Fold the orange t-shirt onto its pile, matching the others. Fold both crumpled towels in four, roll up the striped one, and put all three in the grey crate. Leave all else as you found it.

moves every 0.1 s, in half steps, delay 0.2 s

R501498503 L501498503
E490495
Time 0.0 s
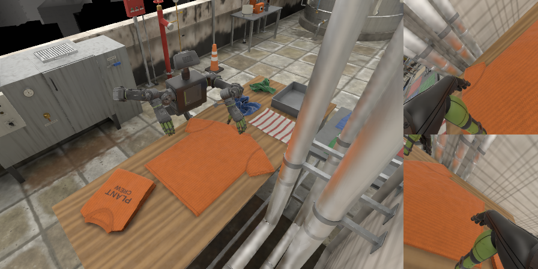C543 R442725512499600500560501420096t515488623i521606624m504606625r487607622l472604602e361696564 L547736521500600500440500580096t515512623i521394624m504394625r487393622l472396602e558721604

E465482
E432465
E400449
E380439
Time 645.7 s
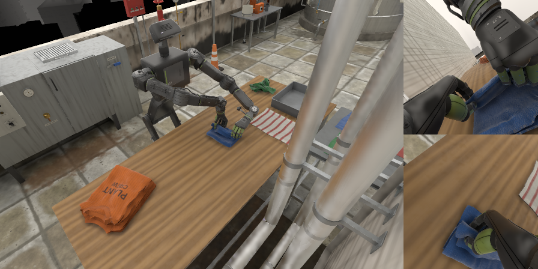C543 R517765555460582460556557560008t517539623i521562626m504561625r487559622l472561609e465679525 L550765533460583460551556565009t516462623i521438625m504438625r487441622l473440610e539711618

R497498500506500494500t500493500i500504500m500504500r500506500e489516486 L496496501506500494500t500507501i500495500m500495500r500493500l500493500
R497496500507500493500t500492500i500508500m500508500r500509500l500509500e484520482 L496496501507500493500t500507500i500493500m500493500r500491500l500490500
R496496499507500493500t500497500i500503500m500504500r500504500l500505500e484518482 L496496501507500493500t500504500i500496500m500495500r500494500l500493499
R497496500507500493500t500494500i500506500m500506500r500506500l500507500e483514483 L496494501507500493500t500505500i500494500m500494500r500494500l500493499
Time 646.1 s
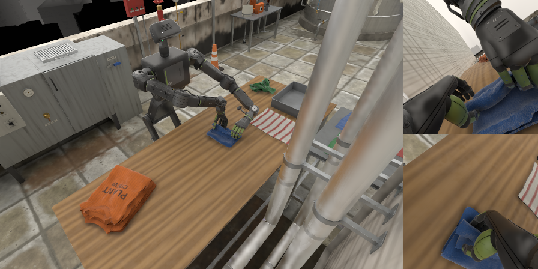C543 R518765555462585462558553562033t515522624i521571625m504570625r487571621l473572610e463682522 L550765533462584462552553567035t515479624i521429625m504429625r487429622l472428610e540711620

R496496501507500493500e484514484 L496494501507500493500t500504500m500496500r500496500l500495500
R496494499507500493500t500494500i500506500m500506500r500506500l500506500e489508486 L497492500506500492500t500505500i500495500m500496500r500496500l500495500
R497494500507500493500e490504487 L497494500507500493500t500505500i500495500m500496500r500495500l500496500
R497492500506500494500t500495500i500505500m500505500r500505500l500505499e487504487 L496492501507500493500t500505500i500495500m500495500r500495500l500496500
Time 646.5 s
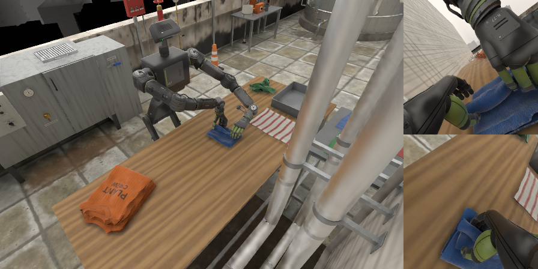C543 R518764556467588467560547565046t515517624i521577625m504577625r487578622l472580610e459684518 L550764533467588467555547569046t515484624i521422625m504422625r487422622l472419609e542709622

R496490499506500494500t500495500i500504500m500504500r500504500l500504499 L496490501506500494500t500504500i500496500m500495500r500496500l500496500
R496492499506500494500i500503500m500503500r500503500l500503500 L496490501506500494500t500503500m500497500r500497500
R497494500504500496500r500502500
Ri500501500 L496496499501500499500
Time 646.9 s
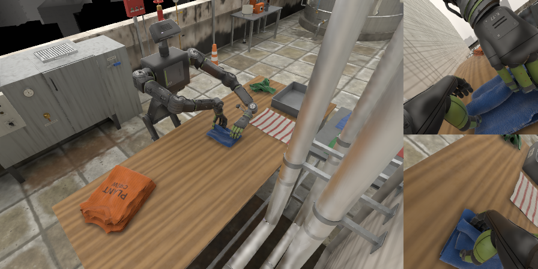C543 R518763555471591471562541567058t515510625i521583625m504583625r487584622l472586609e457685515 L550763534471591471557541571058t515489624i521417625m504416625r487416622l472414609e544707623

R497496500 L497496500
hold
hold
hold
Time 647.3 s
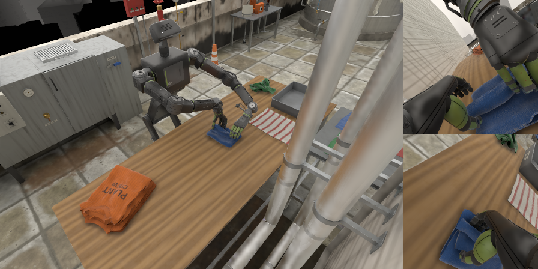C543 R518763556472592472563539567060t515509625i521584625m504584625r487585622l472587609e456685515 L550763534472592472558539572059t515490624i521416625m504416625r487415622l472413609e544706623

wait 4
R497500497501500496500t500499500i500501500m500501500r500501500l500501500 L494498500504500496500t500501500i500499500m500499500r500499500l500499500
R497500494506500492500t500497500i500503500m500503500r500503500l500503500 L492500500507500493500t500503500i500497500m500497500r500497500
R497502492511500489500m500503500 L489500497508500489500
R497504492514500486500t500496500i500504500m500504500r500504500l500503499 L486502497511500486500t500504500i500496500m500496500r500496500l501498500
R499504490514500486500 L486502497516500484500
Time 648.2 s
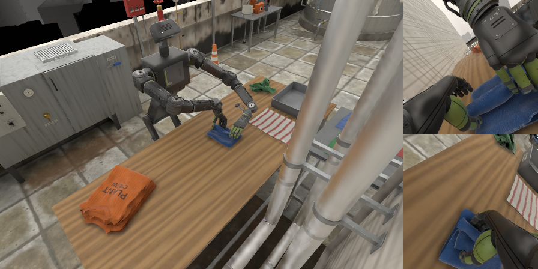C543 R518763555476594475564535568063t515508625i521586625m504586625r487587622l472589609e453686512 L549764533475594475559535573063t515492624i521414625m504414625r487413622l472412609e545705624

R497504492514500486500t500496500i500504500m500504500r500504500l500503499 L487502499516500484500t500504500i500496500m500496500r500497500l500497499
R496504493516500484500 L489500497514500486500r500498500l499497499
R496502493516500484500t500497500i500503500m500503500r500503500l500502499 L492500497514500486500t500503500i500497500m500497500r500497500l499496499
R497504494514500486500 L490500496514500486500
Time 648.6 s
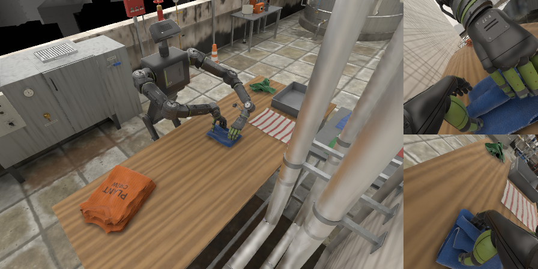C543 R518764553484598484567522571070t515504625i521590626m504589625r487590622l472592608e448689509 L548765533485598485562521576070t515496624i521411625m504410625r487410622l473410609e546702623

R497504494514500486500t500498500m500502500l500502499 L492502497514500483500t500502500i500498500m500498500r500498500l500497499
R496504496514500486500i500501500l501501500 L493502499514500483500
R494504497514500486500t500498500i500501500m500502500r500501500l500502500 L494500497514500486500t500502500r500499500
R494504497513500484500i500501500m500501500l500501500e470522490 L494500497514500486500m500499500e497476472
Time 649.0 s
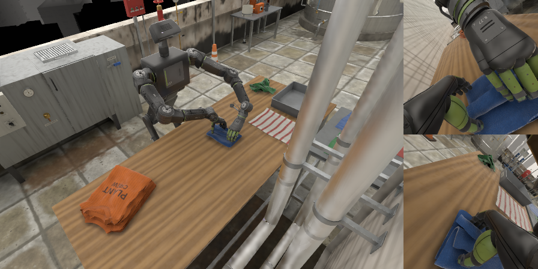C543 R519766552497600497569504573077t515501625i521593626m504593625r487593622l472594607e439696504 L547766533498600497563504577077t515499624i521407625m504407625r487407622l472405607e547697620

R496502496513500484500i500501500m500501500r500502500 L494500497514500486500i500499500r500499500l500499500
R494502497511500489500r500501500 L494500500511500489500
R496502499508500492500 L496500501508500492500
L499498501
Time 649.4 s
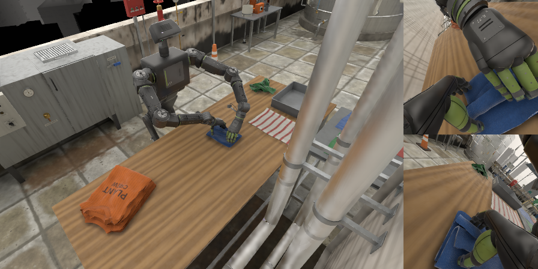C543 R519767552508599507568489572080t515499625i521594626m504594625r487595622l472595607e433701502 L546766532508599507563489577079t514500624i521406625m504406625r487406622l472405607e546693615

R499500501501500499500
L499498501
Rt501501500
hold
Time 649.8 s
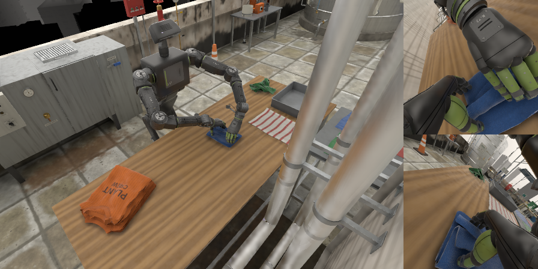C543 R519767552511599510568485572080t515499625i521594626m504594625r487595622l472595607e432702502 L546766532510599510562486577079t514501624i521406625m504406625r487406622l473406607e546692614

hold
R497498503
R499498504 L497500503
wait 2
Rt500501500
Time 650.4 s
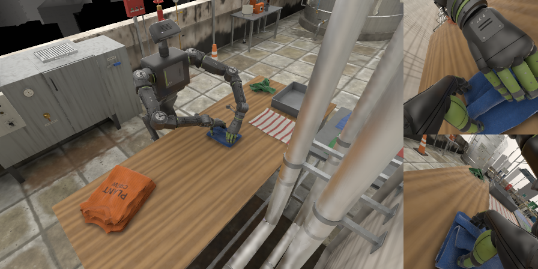C543 R519767552510599510568485572080t515499624i521594626m504594625r487595622l472595607e432702503 L546767532510599510563486577079t514501624i521406625m504406625r487406622l473406607e546692614

hold
R499500504t500502500 L500498503
R501500507 L503498506
R506500508 L506500508
R510500513 L510500513
R513500516 L511500514
R513500516 L511498514
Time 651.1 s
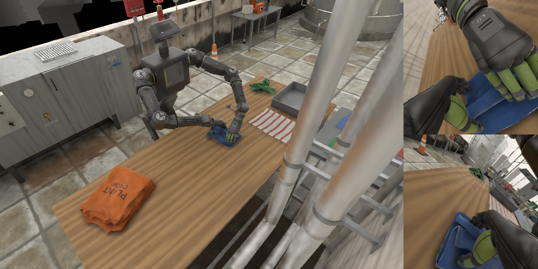C543 R520767553510599510568485572080t515500624i521594626m504594625r487595622l472595607e433702504 L547767534510599510563486577080t514500624i521406625m504406625r487406622l473406607e546693615

R511500517 L510498516
R511500517 L508498514
R511498517 L510498513
R511498517 L510498513
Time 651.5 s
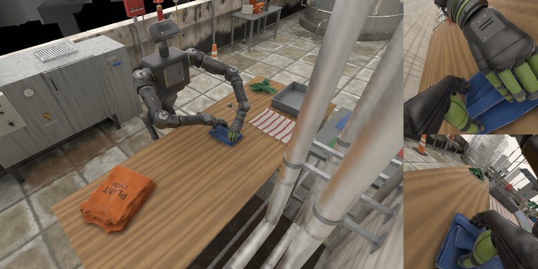C543 R523767557510599510568486572080t515499624i521594626m504594625r487595622l472595607e437703506 L550767537510599510563486577080t514500624i521406625m504406625r487406622l473406607e547693618

R511498514 L508498514
R510498516 L507498513
R511498517 L507498513m501500500
R511498517e517498511 L507498513i499500500
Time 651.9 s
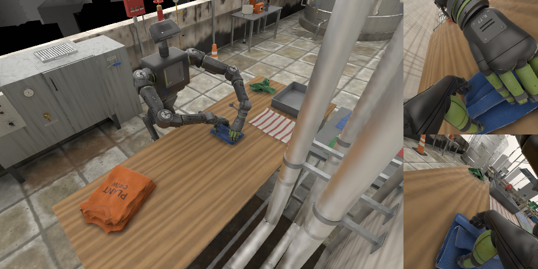C543 R526767560510599510568486572080t515499624i521594626m504594625r487595622l472595607e440703508 L553767539510599510563486577080t514500624i521406625m504406625r487406622l473406607e548693620

R510498518e517498511 L506498511
R508498517e514500511 L504498510
R508498514 L504498510
R507498513 L503498508m500500501
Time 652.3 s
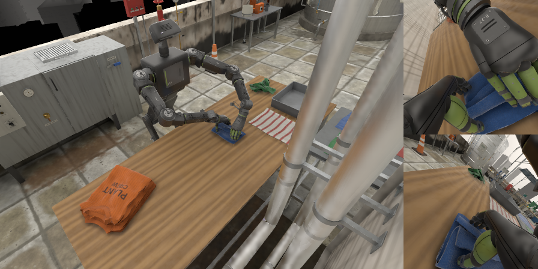C543 R529767563510599510568486572080t515499624i521594626m504594625r487595622l472595607e443703510 L554767542510599510563486577080t514501624i521406625m505405625r487406622l473406607e549693622

R503498508
L499498501m499501500
Rt501501501
hold
